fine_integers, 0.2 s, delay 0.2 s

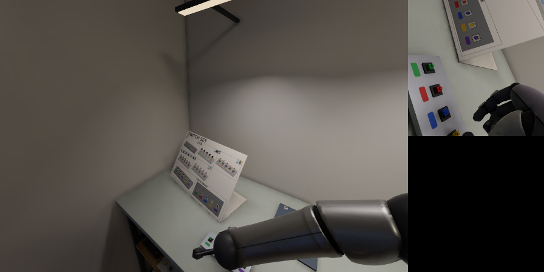R 461 -65 45, 2 -13 -99, 98 -22 5, 9, tips 15 24 90, 15 54 92, 5 37 62, -8 34 55. Base. Camera 143 6 562, 93 7 -36, 7 -100 0
46065,-6452,4498,23613,18911,-951,898,1458,2390,9032,1461,5447,9156,528,3650,6197,-848,3383,5505,0,0,0

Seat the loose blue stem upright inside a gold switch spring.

46746,-4622,4331,19409,21207,-2493,924,1462,2381,9033,1517,5480,9157,526,3656,6214,-847,3382,5515,-2,17,-1
